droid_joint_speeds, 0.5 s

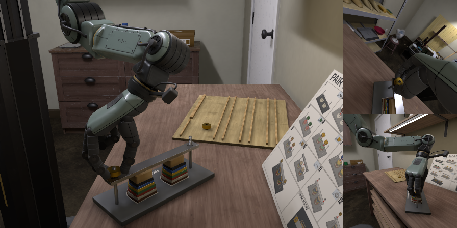R joints 33 26 64 -32 -108 117, 445 -370 104, 1 -1 -100, -91 -42 0, 20, tips 18 36 148, 31 73 150, 8 76 150, -13 52 67. Torso joints 826. Base. Camera 737 -925 452, -27 90 -35, 96 28 -2

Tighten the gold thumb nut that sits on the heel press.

[0.05, 0.17, -0.29, 0.18, -0.11, 0.47, 0.95, 0.002, 0.000, 0.001, 0.000, 0.000, 0.000, 0.000, -0.002, -0.001, 0.000, 0.000, 0.000, 0.000, 0.000, 0.000, 0.000]
